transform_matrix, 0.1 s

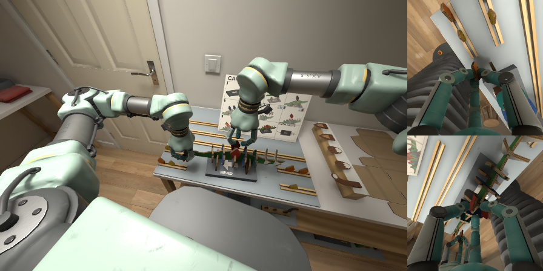R 452 22 189, -1 -1 -100, -97 -24 1, 23, tips 0 -20 147, 17 10 146, -16 10 146. L 356 208 115, -1 0 -100, 98 18 -1, 2, tips 0 12 146, 6 -4 145, -6 -4 145. Base. Camera 99 30 585, 62 23 -75, 35 -94 0
right matrix: 0.240 -0.971 -0.006 0.452 -0.971 -0.240 -0.006 0.022 0.005 0.007 -1.000 0.189; gripper: 0.023; thumb: 0.000 -0.020 0.147; index: 0.017 0.010 0.146; middle: -0.016 0.010 0.146
left matrix: -0.180 0.984 -0.006 0.356 0.984 0.180 0.000 0.208 0.001 -0.006 -1.000 0.115; gripper: 0.002; thumb: 0.000 0.012 0.146; index: 0.006 -0.004 0.145; middle: -0.006 -0.004 0.145
base: 0.000 0.000 0.000

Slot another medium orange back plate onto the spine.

right matrix: 0.235 -0.972 -0.007 0.460 -0.972 -0.235 -0.006 -0.019 0.004 0.008 -1.000 0.206; thumb: 0.000 -0.020 0.146; index: 0.016 0.010 0.146
left matrix: -0.224 0.975 -0.009 0.371 0.975 0.224 0.003 0.163 0.004 -0.008 -1.000 0.159; gripper: 0.001; thumb: 0.000 -0.004 0.138; index: -0.009 0.005 0.135; middle: 0.010 0.006 0.134
